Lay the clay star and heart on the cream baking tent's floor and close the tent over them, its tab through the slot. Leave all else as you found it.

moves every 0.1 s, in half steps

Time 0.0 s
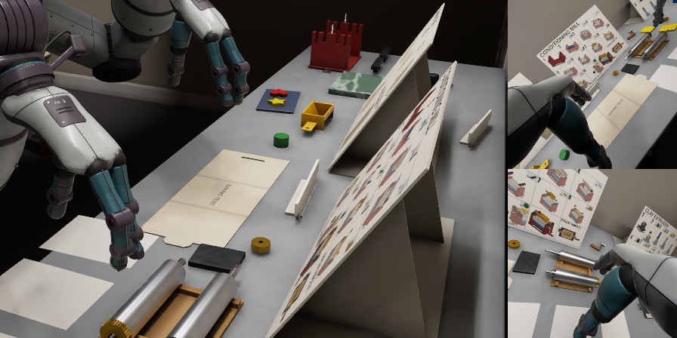C525 R456596414501600500576500435119t521486652i530630654m506630655e374633449 L481583518500600500424500565119t521514652i530370654m506370654e421597617

hold
Lm500502500
Li497500500m500524498
Li494500500m500554482
Li493500499m502565454
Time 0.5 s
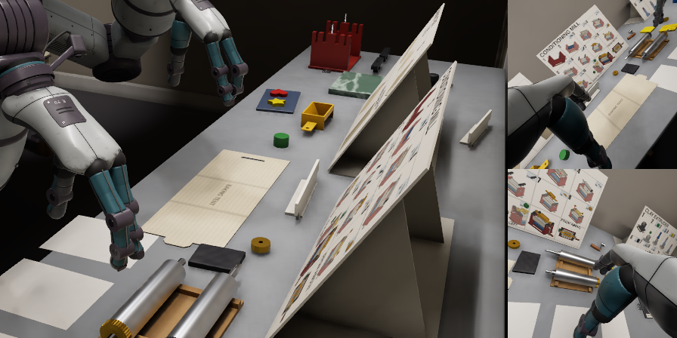C525 R456596414501600500576500436119t521486652i530630654m506630655e374633449 L481583518500600500424500565108t521514652i527371653m505400650e421597617

Lm503546449
Lm502519465
Li499500500
Lm500501492
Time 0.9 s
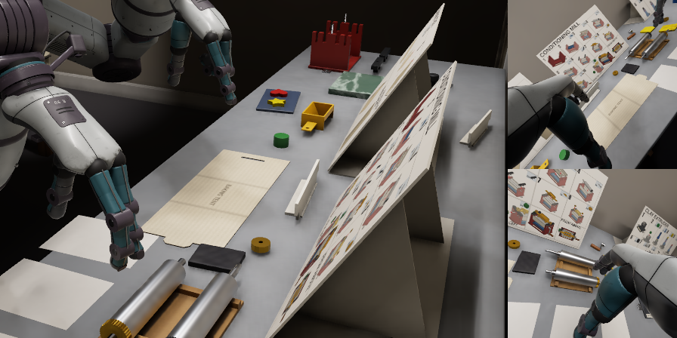C525 R456596414501600500576500436119t521486652i530630654m506630655e374633449 L481583518500600500424500565085t521514652i522370653m508445599e421597617

hold
hold
L509504518500502500500t500499500i500508502
L519510540500506500500t500495501i500511502
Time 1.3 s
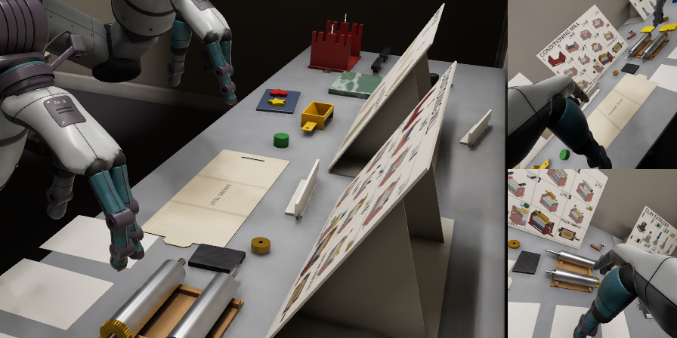C525 R456596414501600500576500436119t521486652i530630654m506630655e374633449 L482583519500600500424500565084t522513652i522373653m508446594e420598617

L530518567500508500500t500492501i500513501
L538522587500512500500t500491501i500511500
L544526598500514500500t500490501i500510500
L546528601500512500500t500490500i500510500
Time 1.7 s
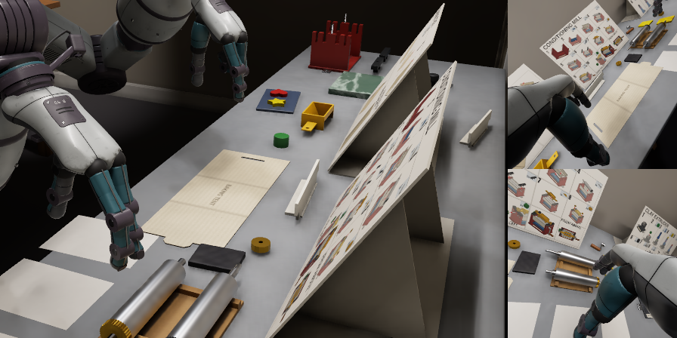C525 R456596414501600500576500436119t521486652i530630654m506630655e374633449 L490588536500600500430500571065t522503653i522389655m508446593e411606617

L546528601502512500500t500489500i500510494
L546526601502514500500t500489500i501510489
L547526603502514498500t500491497i502509484
L547526603502512498500t501490491i501503492
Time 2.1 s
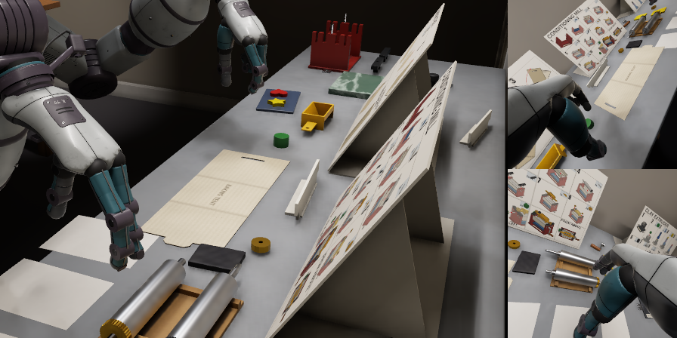C525 R456596414501600500576500436119t521486652i530630654m506630655e374633449 L499594558500600499437501578043t522489653i523404643m508446593e405608618

L547526603502512500500t502490484i501503492
L547526603502514500500t502491483i501503495
L546526601502514498500t501496491i501503497
L546528601502512498500t499499500
